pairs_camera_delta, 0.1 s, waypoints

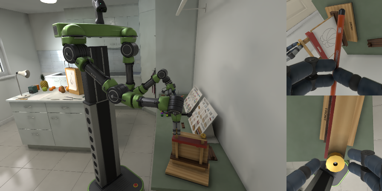R 198 202 937, 13 86 49, -16 51 -85, 40, tips 0 -29 145, 12 28 146, -12 28 147. L 234 41 1199, 14 88 -46, 70 25 67, 0, tips 0 7 128, 12 -7 130, -12 -7 130. Base. Camera 1618, -3 -95 -32

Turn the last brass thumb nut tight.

R: position x=+0 y=+0 z=+0 grip=-1 thumb thumb_x=+0 thumb_y=+2 thumb_z=+0 index index_x=+0 index_y=-3 index_z=+0 middle middle_x=+0 middle_y=-2 middle_z=+0 | L: position x=+0 y=+0 z=+0 rotation rx=+0.1 ry=+0.1 rz=-0.4 thumb thumb_x=+0 thumb_y=-8 thumb_z=-2 index index_x=+0 index_y=+18 index_z=-18 middle middle_x=+0 middle_y=+18 middle_z=-18 | base forward=+0 left=+0 turn_left=+0.0
